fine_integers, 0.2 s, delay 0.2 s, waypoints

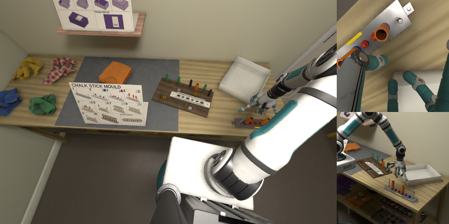R 506 -256 137, 1 0 -100, 99 15 1, 36, tips 0 -26 147, 112 -37 129, 16 21 147, -16 21 147, -109 -35 133. Base. Head 12 64. Camera 3 198 895, 43 9 -90, 21 -98 0
50595,-25607,13688,20415,23827,100,3648,0,-2603,14650,11187,-3660,12938,1568,2113,14669,-1557,2130,14661,-10904,-3550,13265,0,0,0,2082,11183

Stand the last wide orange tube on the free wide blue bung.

54398,-15991,13728,21274,23041,160,3669,0,-2599,14654,11189,-3622,12944,1539,2179,14685,-1581,2179,14622,-11251,-3664,12907,3,-29,-3,2069,11178
